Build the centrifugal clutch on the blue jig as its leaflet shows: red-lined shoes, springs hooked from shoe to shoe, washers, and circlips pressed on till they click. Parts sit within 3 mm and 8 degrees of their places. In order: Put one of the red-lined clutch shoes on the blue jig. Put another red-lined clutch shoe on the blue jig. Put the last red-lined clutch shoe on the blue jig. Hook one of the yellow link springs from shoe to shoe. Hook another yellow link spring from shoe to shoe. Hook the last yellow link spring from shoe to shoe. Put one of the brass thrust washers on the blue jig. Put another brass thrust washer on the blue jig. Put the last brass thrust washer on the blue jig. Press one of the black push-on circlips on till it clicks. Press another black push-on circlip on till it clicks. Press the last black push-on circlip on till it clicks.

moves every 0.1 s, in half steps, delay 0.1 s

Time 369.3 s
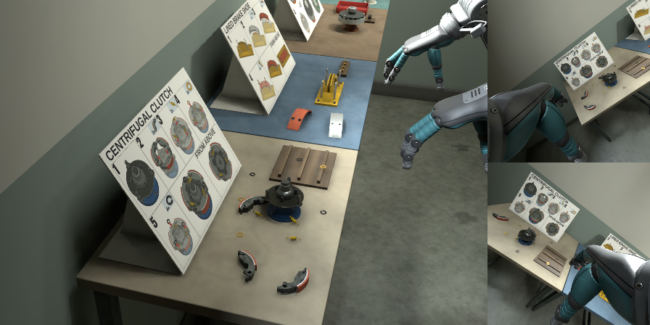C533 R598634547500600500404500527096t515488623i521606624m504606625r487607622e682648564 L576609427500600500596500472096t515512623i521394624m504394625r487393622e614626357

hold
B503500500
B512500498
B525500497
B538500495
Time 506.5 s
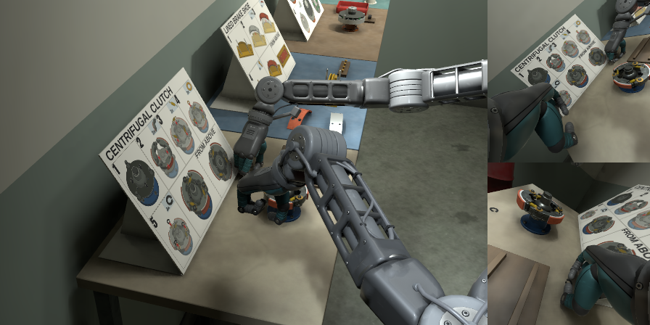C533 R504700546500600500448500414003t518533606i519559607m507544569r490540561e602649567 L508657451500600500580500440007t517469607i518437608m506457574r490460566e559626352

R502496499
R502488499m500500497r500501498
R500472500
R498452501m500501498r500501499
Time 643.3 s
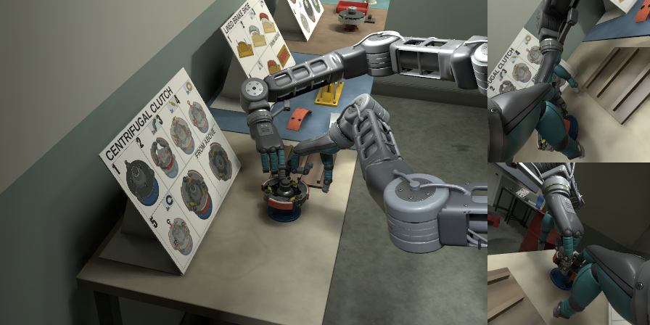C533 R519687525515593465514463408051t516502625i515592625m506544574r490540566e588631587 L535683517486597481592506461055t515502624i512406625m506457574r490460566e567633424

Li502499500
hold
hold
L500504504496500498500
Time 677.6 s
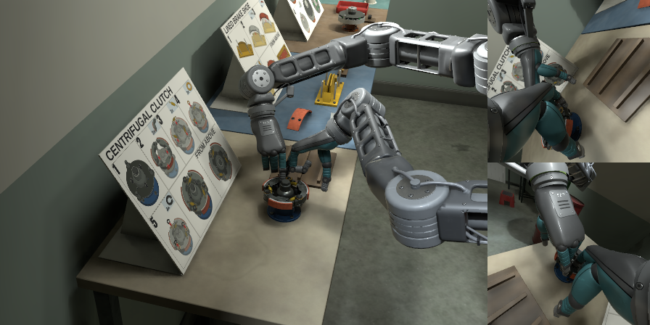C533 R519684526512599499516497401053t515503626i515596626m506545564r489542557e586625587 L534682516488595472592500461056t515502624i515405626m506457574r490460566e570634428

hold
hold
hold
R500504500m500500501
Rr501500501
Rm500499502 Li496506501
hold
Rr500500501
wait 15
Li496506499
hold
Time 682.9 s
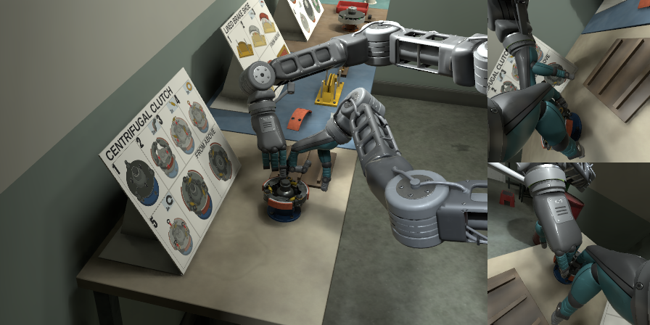C533 R519681526512599500515498401062t515493625i515597626m506543574r490540566e586625587 L534682516488595472592500461055t515502624i514405626m506457574r490460566e570634428

R498488496t500503501i500502500r500500499
R496484496t500506501i500497500m500500497r500500497
Rt500505501i500496501
Rt500500499i500500499m500500501r500500501
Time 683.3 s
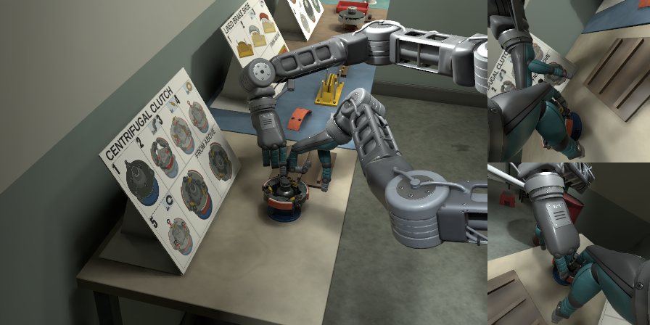C533 R519679526512599500516498401059t515496625i515597626m506543574r490541565e586624587 L534682516488595472592500461056t515502624i515405625m506457574r490460566e570634428

Rt500497500i500501500m500500502r500500502 Li496505501
Rt500501500i500496500m500500499r500500499
Rm500500497r500500497
Rt500503501m500500497
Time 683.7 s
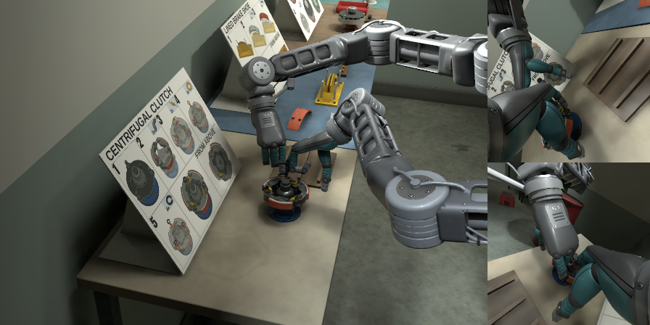C533 R519679526512599500515498401056t515497625i515593627m506543573r490541565e586624587 L534682516488595472592500461056t515502624i515405625m506457574r490460566e570634428

Rm500500497r500500497
Rm500500497r500500497
Rm500500497
Rm500500497r500500497
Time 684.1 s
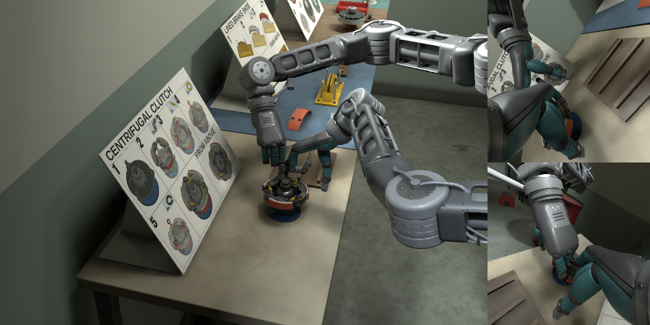C533 R519679526512599499515498401051t515500626i515588628m506544569r490541561e586624587 L534682516488595472592500461056t515502624i515405625m506457574r490460566e570634428

Rm500500497r500501498 Li496506500
Rm500501498 Li495506500
Rm500501498r500501499
Rr500501499
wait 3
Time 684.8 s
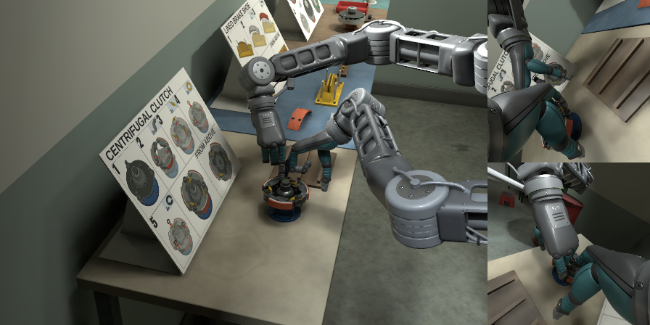C533 R519679526512599499515498401051t515500626i515588628m506545564r490542557e586624587 L534682516488595472592500461056t515502624i515405625m506457574r490460566e570634428

hold
hold
hold
R500500496
Li496505500
hold
Li495505500
hold
Li495505501
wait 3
Li496505500
hold
Li496505499
hold
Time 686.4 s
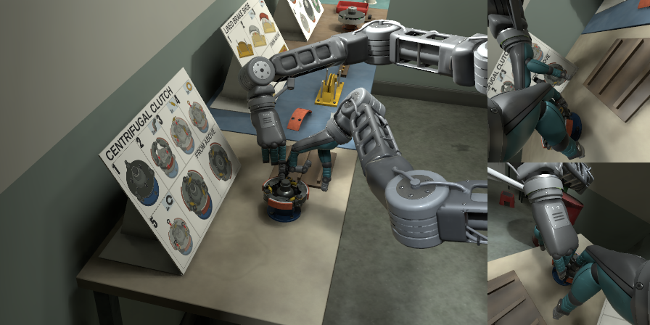C533 R519679526512599499515498401051t515500626i515588628m506545564r490542557e586624587 L534682516488595472592500461056t515502624i515405626m506457574r490460566e570634428

hold
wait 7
Li496505501
hold
hold
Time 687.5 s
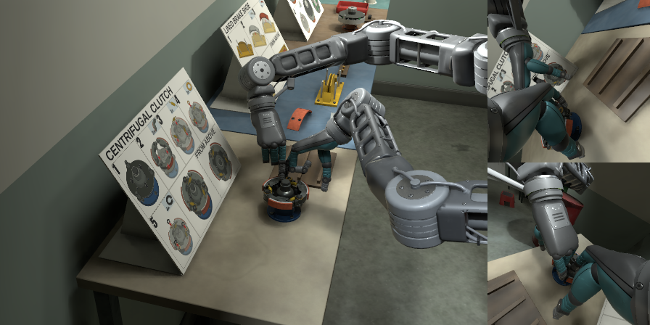C533 R519679526512599499515498401051t515500626i515588628m506545564r490542557e586624587 L534682516488595472592500461056t515502624i515405625m506457574r490460566e570634428

Li496506500
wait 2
R500500496t500498500i500505499m500500502r500500501 Li496505500
R500498494t500495498i500511497m500499510r500498509
R502498494t500495499r500498508
Rt500501500i500504499m500500504r500499504
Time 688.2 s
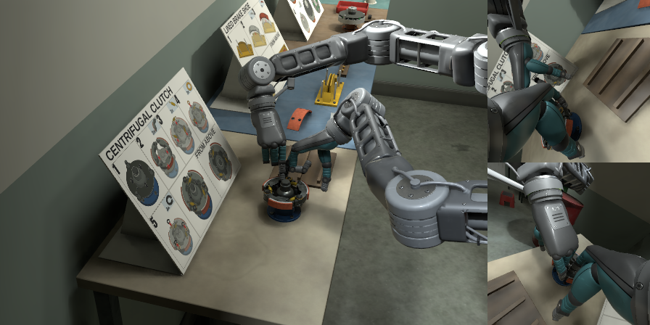C533 R519678526512599500515498401055t515498626i515592627m507543570r490541562e586624587 L534682516488595472592500461056t515502624i515405625m506457574r490460566e570634428

R500502496t500504501m500500497r500500497
R500504496t500500499i500505498m500500501r500500501
R500510496t500499500i500506499m500500502r500500502
R500514496t500502500i500503499m500500499r500501499
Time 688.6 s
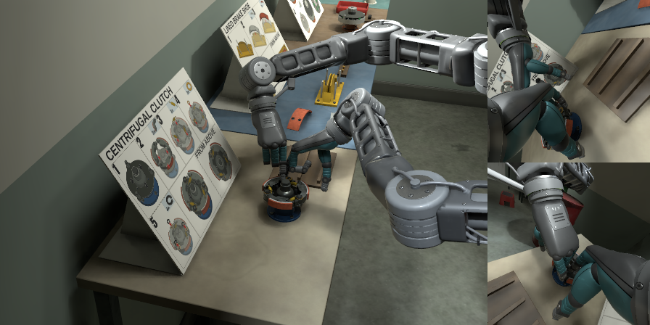C533 R519679526512599500515498401054t515498625i515592627m507543572r490540564e586624587 L534682516488595472592500461056t515502624i515405625m506457574r490460566e570634428

R498516496t500498499i500505498m500500501r500500501
R498516496t500501500i500503499m500500501r500500501
R500516496t500497499i500505499m500500503
R500512496t500501500i500499500m500500501
